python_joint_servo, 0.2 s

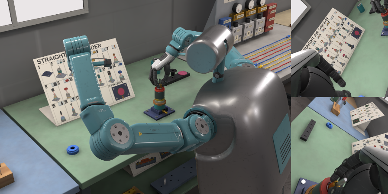R joints 114 51 -67 127 94 -74 27, 467 -105 147, -1 4 -100, 60 80 3, 9, tips 16 35 124, 24 58 126, 6 59 125. L joints 152 68 -88 94 119 -93 -8, 490 329 293, 0 0 -100, -71 71 0, 3, tips 15 -34 124, 16 -60 126, 6 -44 74. Torso joints 114. Base. Camera -281 1116 861, 49 -73 -48, -83 -56 -1
right.servo_j([1.988, 0.885, -1.168, 2.210, 1.641, -1.286, 0.465])
right.gripper.move(0.009)
right.move_thumb(0.016, 0.035, 0.124)
right.move_index(0.024, 0.058, 0.126)
right.move_middle(0.006, 0.059, 0.125)
left.servo_j([2.645, 1.188, -1.536, 1.644, 2.072, -1.616, -0.145])
left.gripper.move(0.003)
left.move_thumb(0.015, -0.034, 0.124)
left.move_index(0.016, -0.060, 0.126)
left.move_middle(0.006, -0.044, 0.074)
torso.move(0.114)
base.move(0.000, 0.000, 0.000)

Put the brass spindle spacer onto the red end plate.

right.servo_j([1.989, 0.884, -1.167, 2.209, 1.642, -1.287, 0.465])
right.gripper.move(0.011)
right.move_thumb(0.016, 0.034, 0.124)
right.move_index(0.024, 0.059, 0.125)
right.move_middle(0.006, 0.060, 0.125)
